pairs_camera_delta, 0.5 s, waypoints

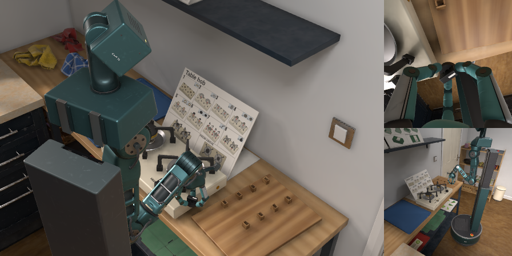R 1 245 1634, 1 78 63, -11 62 -78, 32, tips 0 -24 152, 22 12 152, -21 12 152. Base. Camera 1343, 0 -78 -63

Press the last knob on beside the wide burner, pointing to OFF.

position x=-102 y=-43 z=+52 rotation rx=+0.3 ry=-26.0 rz=-20.5 grip=-15 thumb thumb_x=+0 thumb_y=+11 thumb_z=-5 index index_x=-14 index_y=-8 index_z=-6 middle middle_x=+14 middle_y=-8 middle_z=-6 | base forward=+0 left=+0 turn_left=+0.0
